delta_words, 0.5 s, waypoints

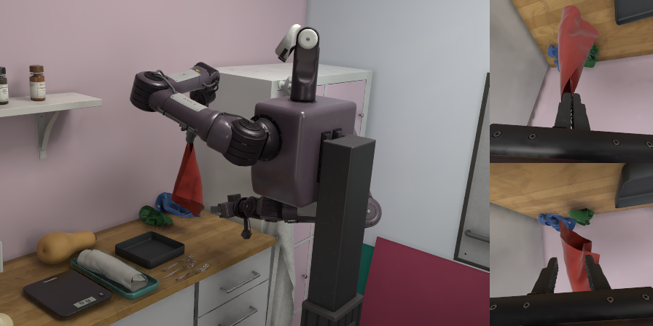R -48 660 1732, -58 31 75, -79 1 -62, 39. L -167 448 1835, -22 83 51, -87 7 -49, 2. Base. Camera 1708, 2 27 96, 100 -6 0

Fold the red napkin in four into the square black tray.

R away 1 tipaway 0 L left 8 down 1 near 8 tipnear 5 cw 17 tipleft 11 open 1 B500500500
